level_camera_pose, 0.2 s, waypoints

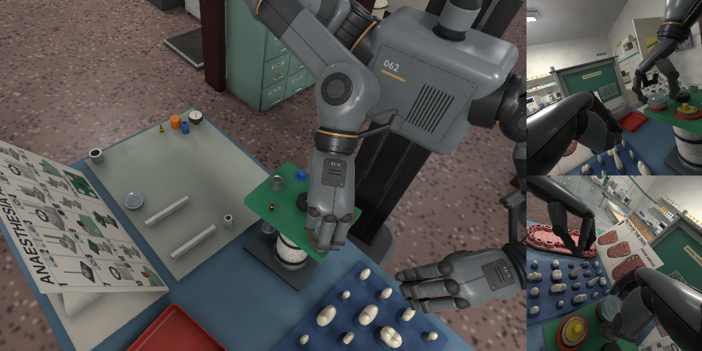R 141 478 290, 0 100 1, -12 1 -99, 52, tips 17 13 124, 27 81 125, 6 81 125, -13 40 66. L 260 487 202, -55 82 15, 77 44 46, 0, tips 16 -38 123, 24 -49 124, 6 -50 124, -13 -51 121. Base. Camera 723, 6 77 63, 100 -7 0
R535619322500600501488501401052t500500500i500500500m500500500r500500500 L565622301445582515577544546000t500500500i500500500m500500500r500500500 B500500500

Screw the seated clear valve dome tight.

R535619322500600501527501404052 L565622300t500497499i500497500m500500499r499499500
